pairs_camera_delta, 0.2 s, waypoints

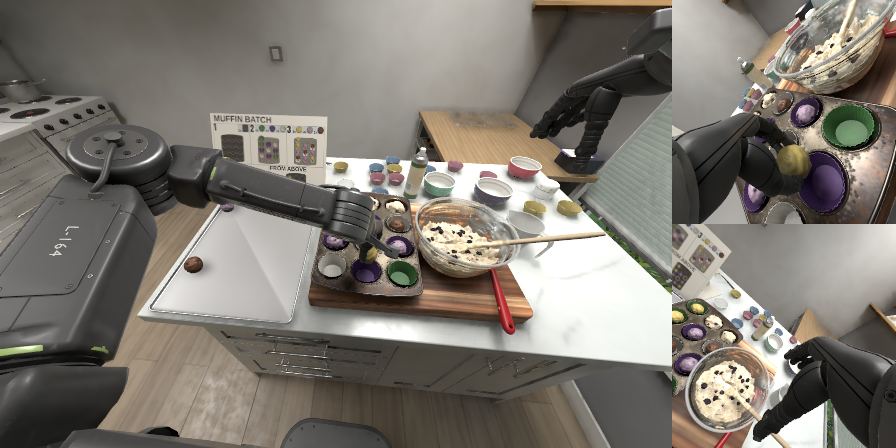R 320 -113 323, 0 72 70, 11 -69 71, 81, tips 13 -10 103, 18 89 104, 3 90 105, -11 90 102, -24 88 86. L 75 61 521, -1 72 70, -49 61 -63, 36, tips 12 -13 104, 20 -62 106, 5 -62 105, -8 -35 49, -18 -34 44. Base. Camera 1438, 0 -71 -70

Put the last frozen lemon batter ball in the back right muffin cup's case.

R: position x=+0 y=+0 z=+0 | L: position x=+55 y=+20 z=-13 rotation rx=+0.2 ry=-0.1 rz=-0.5 grip=-15 thumb thumb_x=+0 thumb_y=-7 thumb_z=-1 index index_x=+0 index_y=+4 index_z=-1 middle middle_x=+0 middle_y=+3 middle_z=-1 ring ring_x=+0 ring_y=+0 ring_z=+0 little little_x=+0 little_y=+0 little_z=+0 | base forward=+0 left=+0 turn_left=+0.0
